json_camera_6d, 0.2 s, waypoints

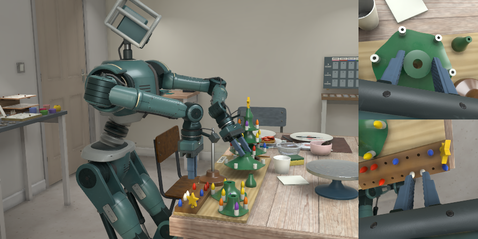R 43 181 1347, 2 98 18, -33 17 -93, 16. L 269 132 1666, 52 82 -24, -60 15 -79, 45. Base. Camera 535, -2 -98 -18
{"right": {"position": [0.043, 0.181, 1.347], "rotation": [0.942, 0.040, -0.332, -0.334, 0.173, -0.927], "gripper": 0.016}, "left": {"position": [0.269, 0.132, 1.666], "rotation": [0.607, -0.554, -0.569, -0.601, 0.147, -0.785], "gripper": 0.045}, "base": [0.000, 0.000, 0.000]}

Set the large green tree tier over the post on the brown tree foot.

{"right": {"position": [0.043, 0.181, 1.347], "rotation": [0.942, 0.040, -0.332, -0.334, 0.173, -0.927], "gripper": 0.016}, "left": {"position": [0.268, 0.084, 1.658], "rotation": [0.591, -0.559, -0.582, -0.622, 0.143, -0.770], "gripper": 0.039}, "base": [0.000, 0.000, 0.000]}
